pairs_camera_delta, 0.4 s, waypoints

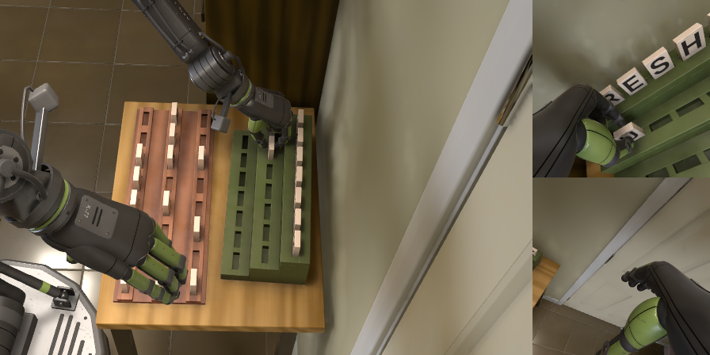R -159 96 819, -6 55 83, 99 14 -2, 96, tips 15 -12 123, 21 106 124, 4 106 125, -13 107 122, -28 104 102. L 10 -68 1422, 1 56 83, -100 0 1, 4, tips 15 -33 124, 16 -59 125, 6 -45 62, -10 -42 56, -22 -41 51. Base. Camera 1235, 6 -55 -83

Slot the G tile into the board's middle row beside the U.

R: position x=+0 y=+0 z=+0 | L: position x=-2 y=-7 z=-13 grip=+6 thumb thumb_x=+0 thumb_y=+5 thumb_z=+1 index index_x=-1 index_y=-7 index_z=+0 middle middle_x=+0 middle_y=+1 middle_z=+5 ring ring_x=+0 ring_y=+1 ring_z=+6 little little_x=+0 little_y=+2 little_z=+5 | base forward=+0 left=+0 turn_left=+0.0
